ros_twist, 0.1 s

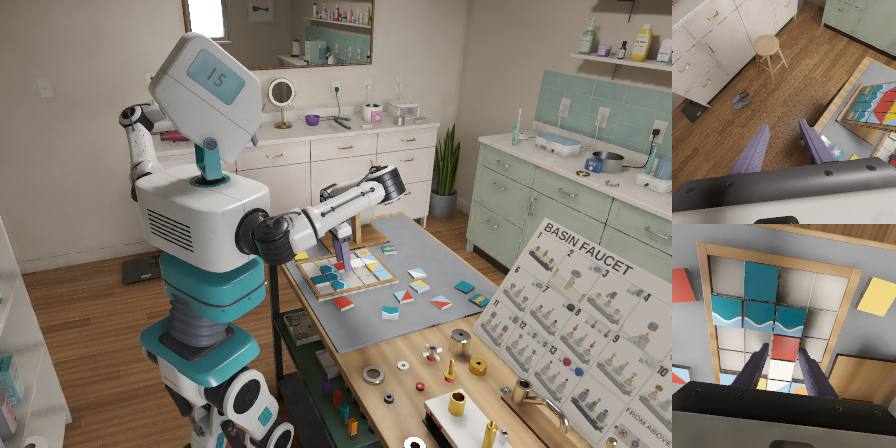R 468 -143 37, 15 -9 -98, 52 86 0, 55. L 503 321 370, 48 13 -87, 26 -97 0, 55. Base. Camera -624 -900 850, 72 52 -45, 59 -81 1

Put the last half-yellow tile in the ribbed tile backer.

right_twist: {linear: {x: 0.015, y: -0.085, z: 0.064}, angular: {x: 0.06, y: 0.06, z: -0.41}}
right_gripper: {position: 0.064}
left_twist: {linear: {x: 0.000, y: 0.000, z: 0.000}, angular: {x: 0.00, y: 0.00, z: 0.00}}
left_gripper: {position: 0.055}
cmd_vel: {linear: {x: 0.000, y: 0.000}, angular: {z: 0.00}}
